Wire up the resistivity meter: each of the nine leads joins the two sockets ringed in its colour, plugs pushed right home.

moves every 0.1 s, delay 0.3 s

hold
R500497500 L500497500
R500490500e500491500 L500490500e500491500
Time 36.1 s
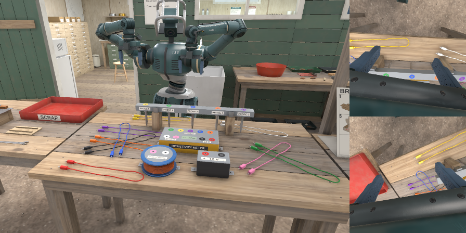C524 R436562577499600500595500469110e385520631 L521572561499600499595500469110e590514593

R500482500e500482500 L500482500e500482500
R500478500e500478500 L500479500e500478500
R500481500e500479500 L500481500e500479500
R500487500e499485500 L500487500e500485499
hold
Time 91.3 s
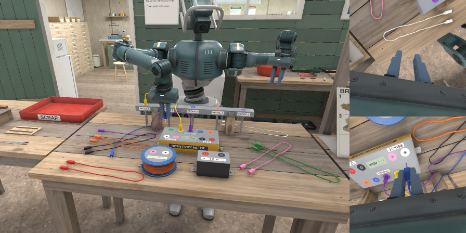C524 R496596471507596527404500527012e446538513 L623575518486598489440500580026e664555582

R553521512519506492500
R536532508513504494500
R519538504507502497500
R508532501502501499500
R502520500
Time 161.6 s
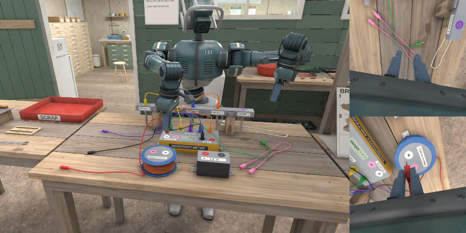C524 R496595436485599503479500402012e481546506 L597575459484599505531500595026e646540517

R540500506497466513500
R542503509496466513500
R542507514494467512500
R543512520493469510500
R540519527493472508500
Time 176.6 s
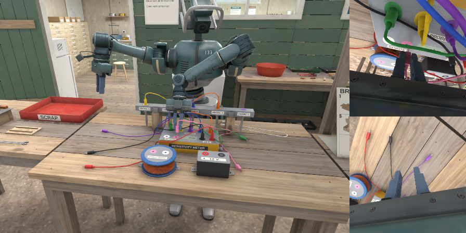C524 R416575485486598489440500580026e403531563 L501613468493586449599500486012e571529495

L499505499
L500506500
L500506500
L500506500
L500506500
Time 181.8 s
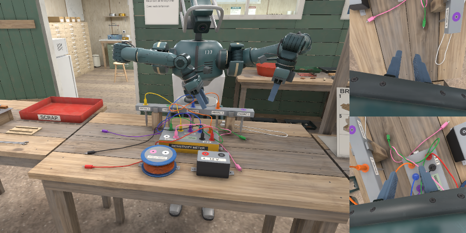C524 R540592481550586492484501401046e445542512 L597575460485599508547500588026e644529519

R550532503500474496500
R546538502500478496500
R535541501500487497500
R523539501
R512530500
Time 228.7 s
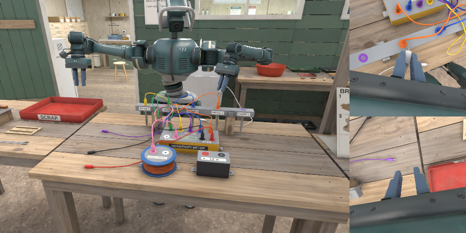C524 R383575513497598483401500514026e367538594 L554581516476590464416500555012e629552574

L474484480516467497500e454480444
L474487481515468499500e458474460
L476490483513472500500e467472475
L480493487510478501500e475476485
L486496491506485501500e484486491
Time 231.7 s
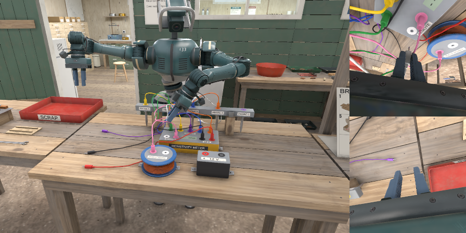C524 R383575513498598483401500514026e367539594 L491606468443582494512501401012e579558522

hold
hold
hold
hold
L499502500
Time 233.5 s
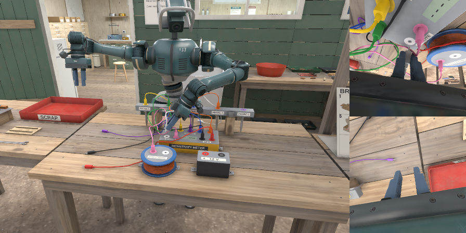C524 R383575513498598483401500514026e367539594 L490609468443582493512500401012e579559522

L500497513
L500502510
L500503507
L500503503
L500502501
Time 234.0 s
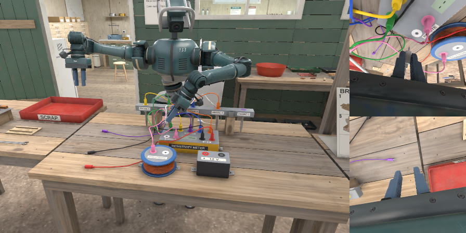C524 R383575513498598483401500514026e367539594 L490604473443582493512500401012e582556523

hold
hold
L500506500
L500513500
L500517500
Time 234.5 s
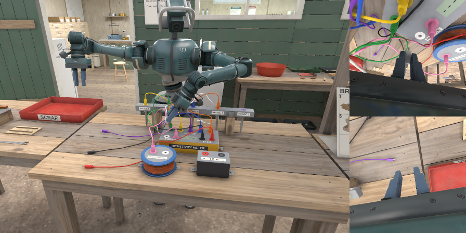C524 R383575513498598483401500514026e367539594 L490605474443582493512500401012e583556523

L500516500
L500514500
L500510499
L500507496
L499504493
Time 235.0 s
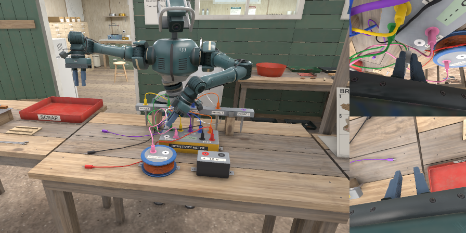C524 R383575513498598483401500514026e367539594 L490612474443582493512500401012e582560523

L499502491
L500500490
L500500490
L500499492
L500499495
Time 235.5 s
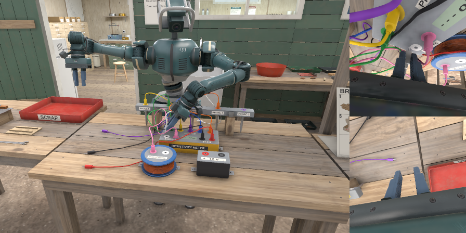C524 R383575513498598483401500514026e367539594 L490615471443582493512500401012e580562522

hold
hold
L500500499
hold
hold
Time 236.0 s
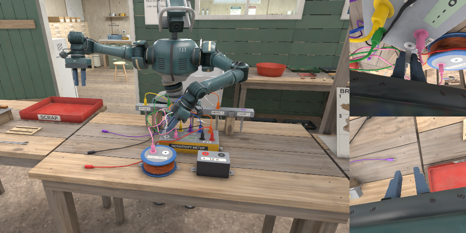C524 R383575513498598483401500514026e367539594 L490614468443582493512500401012e578562522

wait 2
L499500499
L499501499500500501500
L500502500
L501503500
L500505500
L500506500
L500507500
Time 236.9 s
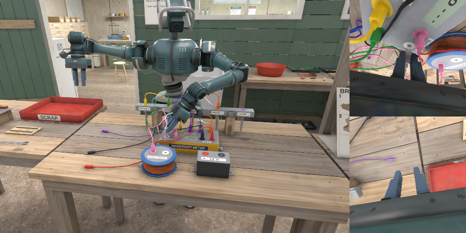C524 R383575513498598483401500514026e367539594 L490615468442581493512500401012e578562522

L500509500
L500511500
L500514500
L500516500
L500519500
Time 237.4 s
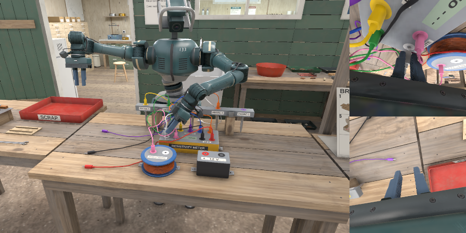C524 R384575513497598482401500514026e367539594 L490616468441580492512500401012e578563522

L500521500
L500523500
hold
hold
hold
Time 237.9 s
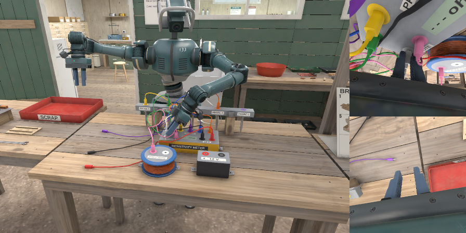C524 R383575513497598482401500514026e367539594 L490618468441580493512500401012e578565522

L500515500
L500517500
L500519500
L500519500
hold
L500519500
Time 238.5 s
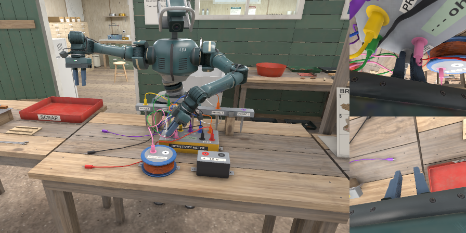C524 R384575513497598482401500514026e367539594 L490619468441580492512500401012e578565522

hold
hold
L500509500
L500501500
L500500500
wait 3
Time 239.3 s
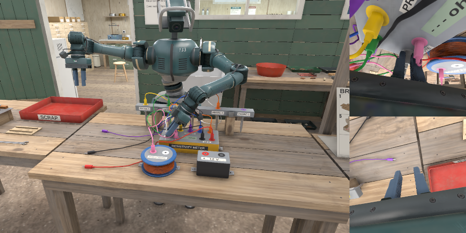C524 R383576513498598483401500514026e367539594 L490619468442581493512500401012e578564522

L500499500500500500514
hold
hold
hold
hold
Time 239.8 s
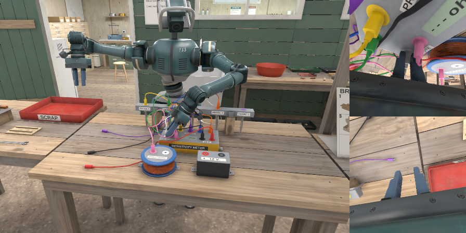C524 R383575513498598482401500514026e367539594 L490618468442581493512500401021e578564522

hold
L505496501
L511488502
L521474503
L528461504500501500500
L530452502500503499500
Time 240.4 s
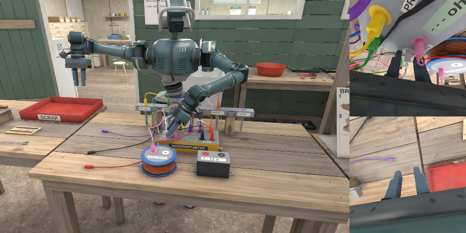C524 R383575513498598483401500514026e367539594 L492616469442581493512500401026e580563523

L528449499501508496500
L524451497501517492500
L521454497500526488500
L520457498498531486500
L521461499496532485500
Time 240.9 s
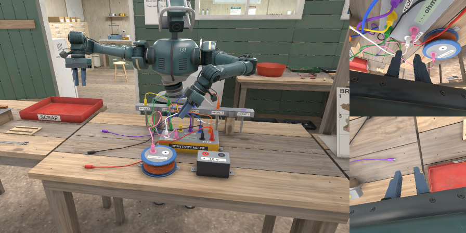C524 R384575513498598483401500514026e367539594 L507592469447585500499500400026e587552525

L525468503494533485500
L528474508493534486500
L529481515491534487500
L528485520489534488500
L527489522488534490500
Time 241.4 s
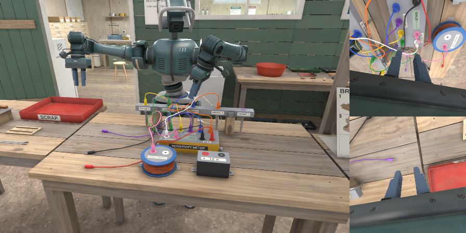C524 R383575513498598483401500514026e367539594 L520573470476596516444500417026e574538522

L525491522487534491500e531489515
L523492523486534493500
L520493523485534495500
L519495524485534498500
L517497524485534500500
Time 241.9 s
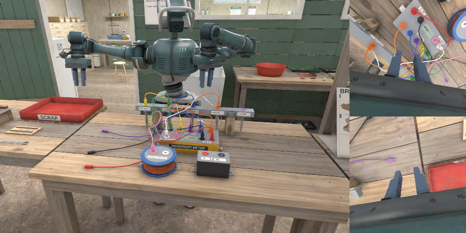C524 R383575513498598483401500514026e367538594 L534567482501600498405500467026e589532529

L516498525485534501500
L514499526485534503500
L512501528485534505500
L512502529486534507500
L512502532488534509500
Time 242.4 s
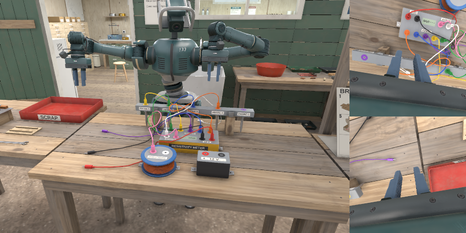C524 R383575513498598483401500514026e367538594 L543565495491595471405500530026e611537545

L511501534489534511500
L510502536490534512500
L510505539492533513500
L508510542494532514500
Re500500500 L505515544495531514500e506517553
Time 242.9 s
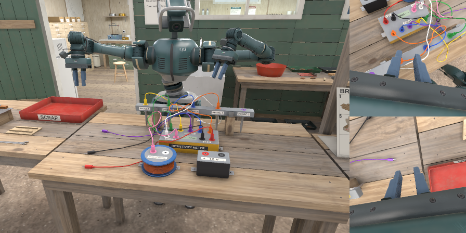C524 R383575513498598483401500514026e367538594 L549566512454582466441500581026e629550574

L499525542496527513500
L495535537498523511500
L496541524499514506500
L498540510
L500531502
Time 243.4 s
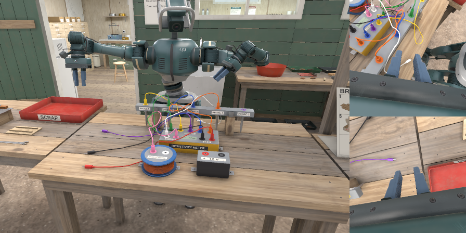C524 R383575513498598483401500514026e367538594 L551577534425565492489500599026e632558601

L500520501
L500509500
hold
L501500500
hold
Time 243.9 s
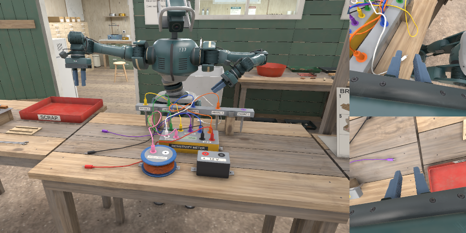C524 R383575513498598483401500514026e367538594 L550591537423564495493500600026e632557604

L500501500500500500520
L499507500
L498515501
L496528502500500501500
L494540502500500503500e500501495
L493548501500500504500e501503489
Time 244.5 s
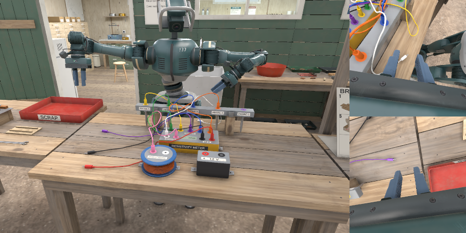C524 R383575513498598483401500514026e367538594 L550593537424564495493500600044e632557604

L493550500500500505500e501501481
L495546500500500504500
L496539500500499503500
L497528500
L499517500
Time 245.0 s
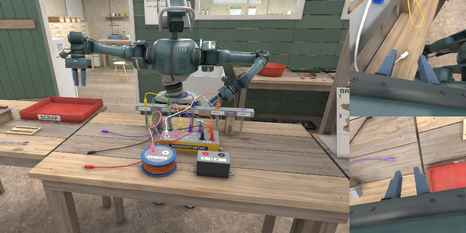C524 R383575513498598482401500514026e367538594 L546616538419559495494500600046e632557596

L500508501500500499500
hold
hold
hold
L495502500
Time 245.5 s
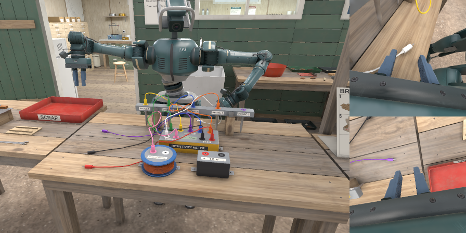C524 R383575513498598483401500514026e367538594 L545627538418558495493500600046e632557590

L489504500
L484507500
L482508499
L484508499
L487508500
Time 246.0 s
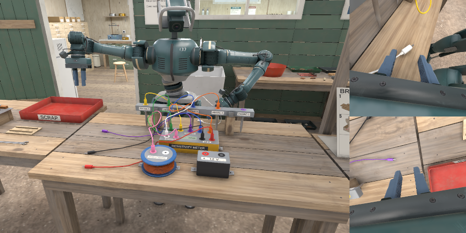C524 R383575513498598483401500514026e367538594 L542628538419558495493500600046e631557586

L492508500
L497509500
L499509499
L499507500
L499504500
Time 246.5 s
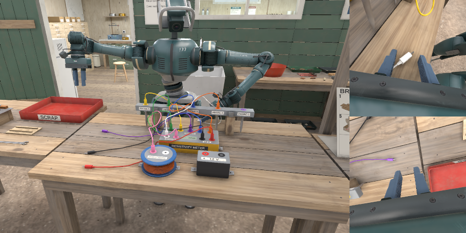C524 R383575513497598483401500514026e367538594 L535633538418558495493500600046e630558577

hold
L500501500500500500460
L500501500500500500460
L500501500500500500460
L500501502501500500464
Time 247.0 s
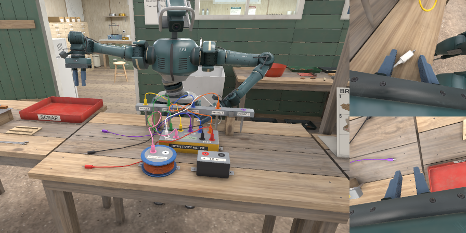C524 R383575513498598482401500514026e367538594 L535635538418557494493500600046e629558575

hold
hold
hold
hold
L500501501500501500500
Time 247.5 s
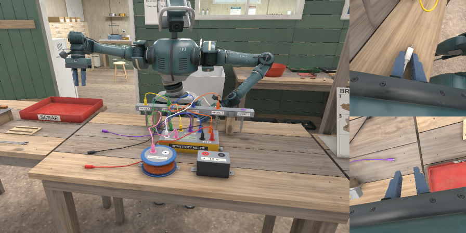C524 R383575513498598483401500514026e367538594 L535635537418557494493500600013e629558575

hold
hold
L500493500
L500483500
L500465498
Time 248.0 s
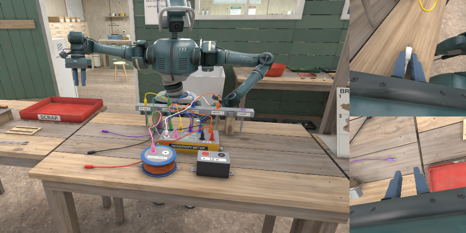C524 R383575513498598483401500514026e367538594 L535635537418557494493500600012e629558575

L501451498
L502443496
L502439494
L502438492500499500500
L503439489501497499500
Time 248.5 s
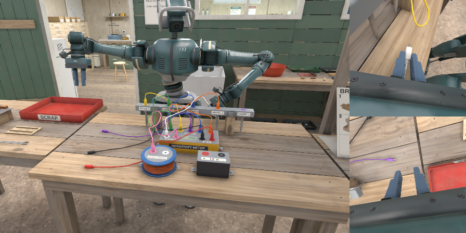C524 R383575513498598483401500514026e367538594 L535618537418558494493500600012e632556588

L504445481502487495500
L505452473502477490500
L505460468504471488500
L504467465506469488500
L503473463507467488500
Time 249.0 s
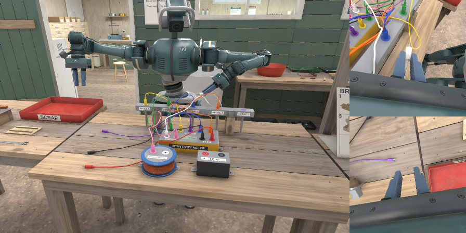C524 R383575513497598483401500514026e367538594 L538587530424563484480500598012e632556591

L502477462508465488500
L499483463510465489500
L495488464512464491500
L491493466513464492500
L489496468514464493500e456472449
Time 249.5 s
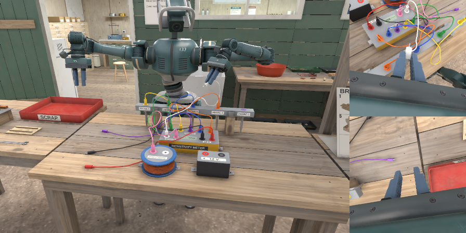C524 R383575513497598483401500514026e367538594 L539571511459580457428500570012e625547564

L488496470515464495500
L487496472515464497500
L485498474515465500500
L483498474515465502500
L482498474515465503500
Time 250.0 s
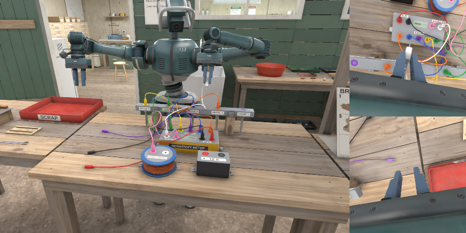C524 R383575513497598483401500514026e367538594 L534567493496594466401500510012e602534537

L481498474514465505500
L480499473512464508500
L479499473511464509500
L480501475509469509500
L482503478507473509500
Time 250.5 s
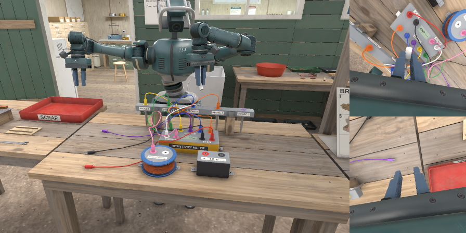C524 R383575513497598483401500514026e367538594 L524566479503600495415500447012e579531525

L488503484505481507500
L493502490502488505500
L496502495501494502500
L499500498500498501500
L500500500
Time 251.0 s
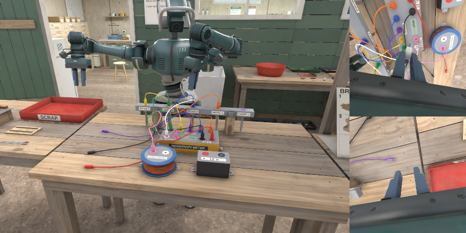C524 R383575513497598483401500514026e367538594 L516567468487599508450501414012e567534521

hold
L501499500
L505494501500499500500
L509488501500497501500
L518476501501494502500
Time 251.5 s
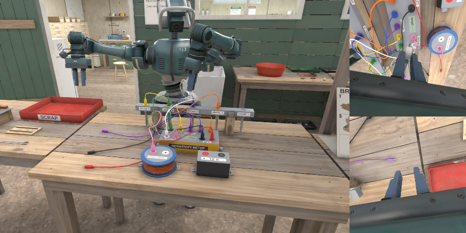C524 R383575513498598483401500514026e367538594 L515568468485599508453500412012e567534521

L525465499502491503500
L530457493502487504500
L530457487502486505500
L521468485501488504500
L510482485501491502500
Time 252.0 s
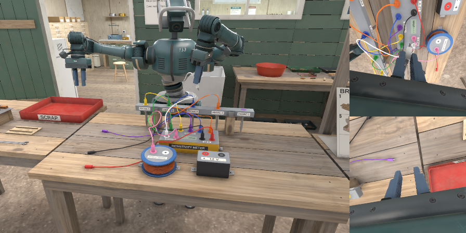C524 R383575513498598483401500514026e367538594 L524556467481598508463500407012e570528524

L504489486500493501500
L501493491500496501500
L501497497500498501500e487498502
Le505499501
hold
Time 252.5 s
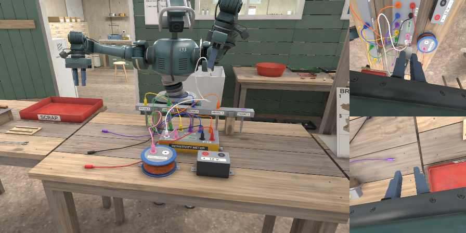C524 R383576513497598483401500514026e367538594 L532543460474596505480500402012e553522525

hold
hold
L500500500
hold
hold
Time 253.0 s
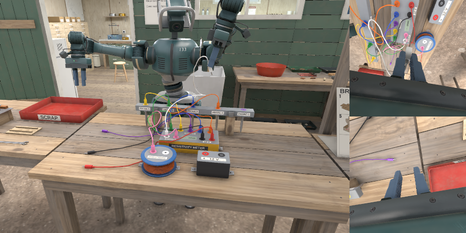C524 R383575513498598483401500514026e367538594 L532542460473596505481500402012e554521525

hold
hold
hold
hold
hold
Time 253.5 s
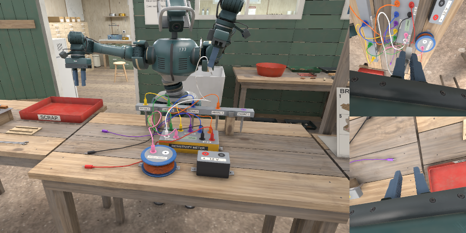C524 R383575513498598483401500514026e367538594 L532542460473596505481500402012e554521525

hold
hold
hold
hold
hold
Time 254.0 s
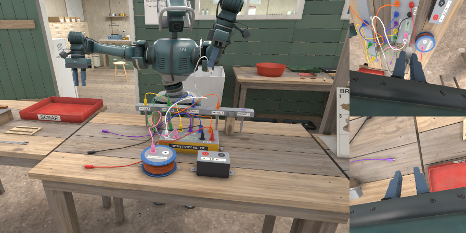C524 R383575513498598483401500514026e367538594 L532542460473596505481500402012e554521525

hold
hold
hold
hold
hold
